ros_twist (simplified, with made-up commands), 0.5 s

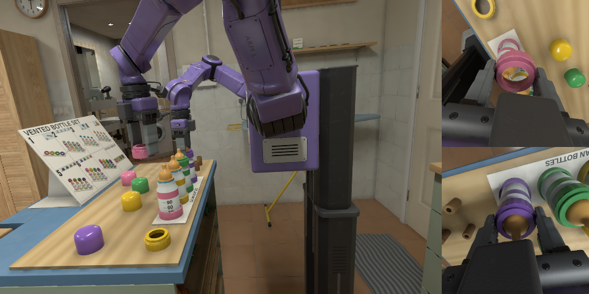R 358 -79 126, 1 0 -100, 4 100 0, 55. L 388 195 212, 1 -1 -100, 82 -58 1, 56. Base. Camera 137 784 344, 10 -97 -23, -99 -8 -8

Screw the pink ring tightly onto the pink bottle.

right_twist: {linear: {x: 0.000, y: 0.001, z: -0.001}, angular: {x: 0.00, y: 0.00, z: -2.13}}
right_gripper: {position: 0.046}
left_twist: {linear: {x: -0.007, y: 0.006, z: 0.004}, angular: {x: 0.00, y: 0.00, z: 0.02}}
left_gripper: {position: 0.046}
cmd_vel: {linear: {x: 0.000, y: 0.000}, angular: {z: 0.000}}
